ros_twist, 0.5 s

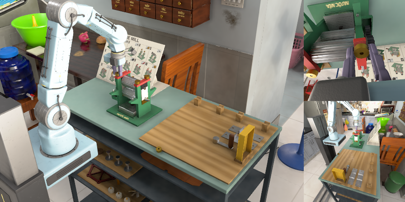R 460 8 215, 0 0 -100, -7 100 0, 25. Base. Camera -562 -1096 955, 64 57 -52, 65 -76 -3

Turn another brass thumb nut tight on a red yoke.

twist: {linear: {x: -0.002, y: 0.001, z: 0.000}, angular: {x: 0.00, y: 0.00, z: -0.05}}
gripper: {position: 0.040}
cmd_vel: {linear: {x: 0.000, y: 0.000}, angular: {z: 0.000}}
